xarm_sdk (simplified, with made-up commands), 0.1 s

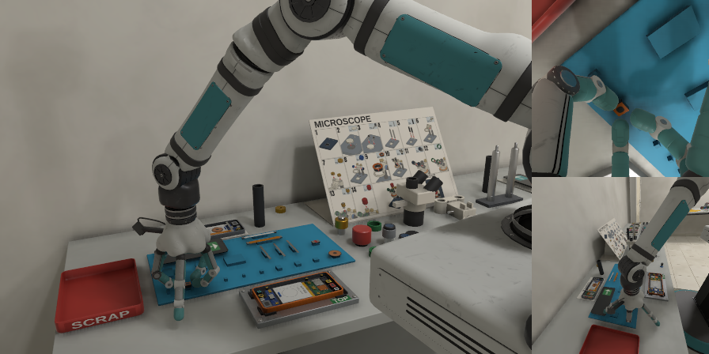R 596 314 16, 3 -1 -100, -14 -99 0, 20, tips 0 -17 133, 112 -36 129, 11 15 133, -11 15 133, -112 -37 129. Base. Camera -198 530 501, 85 -43 -31, -46 -88 -4
arm.set_servo_cartesian([595.6, 313.9, 16.3, 179.9, -2.0, -7.9])
arm.set_gripper_position(107)
arm.move_thumb(0.0, -17.4, 132.8)
arm.move_index(112.3, -36.5, 129.3)
arm.move_middle(10.6, 14.6, 132.8)
arm.move_ring(-10.7, 14.8, 132.6)
arm.move_little(-112.4, -36.8, 129.2)
base.move(0.0, 0.0, 0.0)

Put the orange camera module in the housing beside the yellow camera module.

arm.set_servo_cartesian([595.6, 313.8, 16.1, 179.9, -1.9, -7.9])
arm.set_gripper_position(55)
arm.move_thumb(0.0, -12.7, 132.9)
arm.move_index(111.8, -35.8, 130.0)
arm.move_middle(7.7, 10.8, 132.8)
arm.move_ring(-7.8, 10.9, 132.6)
arm.move_little(-112.5, -36.9, 129.2)
